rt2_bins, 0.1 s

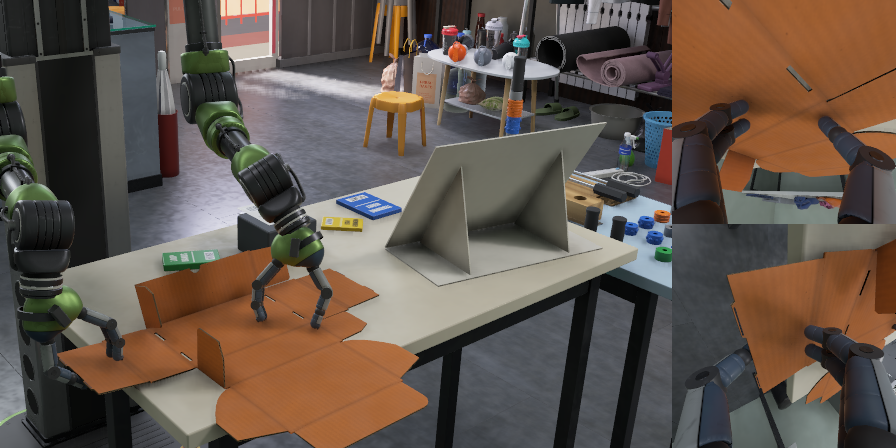R 549 -249 818, 19 47 -86, -8 88 46, 46, tips 0 -32 145, 12 30 146, -12 31 147. L 601 78 822, 24 -33 -91, 74 68 -5, 76, tips 0 47 145, 12 -46 147, -12 -46 147. Base. Camera 1690 -741 1555, -71 60 -38, 63 77 3

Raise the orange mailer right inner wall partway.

0 128 132 145 127 129 128 164 128 128 128 128 128 128 128 128 128 128 128 128 128 128 128 107 128 128 128 128 128 128 128 128 128 128 128 128
